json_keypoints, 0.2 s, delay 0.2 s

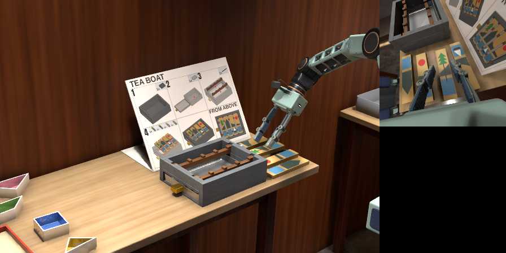R 639 -53 51, 8 66 -75, 99 -11 0, 49. Base. Camera -618 1421 943, 68 -61 -40, -67 -75 1
{"arm": {"points": [629.4, -132.2, 141.4, 604.4, -49.5, 51.3, 672.6, -57.1, 51.6]}, "base": [0.0, 0.0, 0.000]}

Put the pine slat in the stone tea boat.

{"arm": {"points": [630.2, -131.9, 124.0, 605.5, -49.1, 33.9, 673.6, -56.8, 34.3]}, "base": [0.1, 0.1, 0.000]}
